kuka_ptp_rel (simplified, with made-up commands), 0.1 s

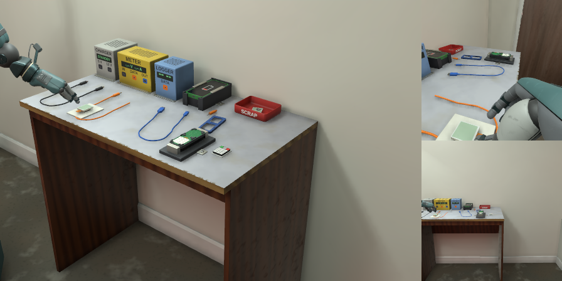R joints -44 47 107 -25 52, 491 468 862, -6 60 -79, 100 9 0, 18, tips 15 24 124, 15 70 125, 6 44 74. Torso joints 636. Base. Camera 1935 -286 1538, -64 61 -47, 69 72 0

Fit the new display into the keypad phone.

PTP_REL {A1 0.06, A2 0.11, A3 0.16, A4 -0.28, A5 -0.03}
GRIP(18.0)
